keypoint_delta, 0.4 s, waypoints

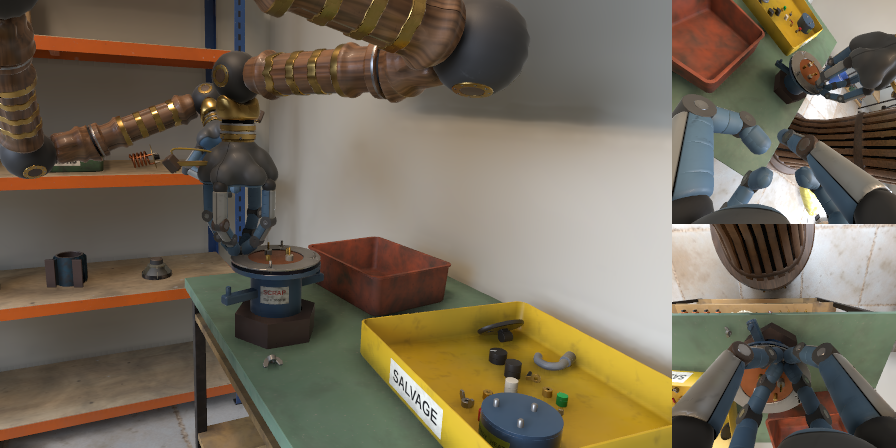R -160 244 889, 0 100 0, 33 0 94, 10, tips 0 -15 177, 13 -1 176, -1 14 176, -14 0 176. L -214 182 1138, 35 65 -68, 29 -76 -58, 14, tips 0 0 178, 34 0 132, 0 -34 132, -34 0 132. Base. Camera 401, 1 22 98, 100 -4 0

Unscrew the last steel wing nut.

R501500500518501510480501490t500505497i492501495m501493496r509499495 L500500500499503502501496497t500499500i500500500m500500500r500500500 B500500500
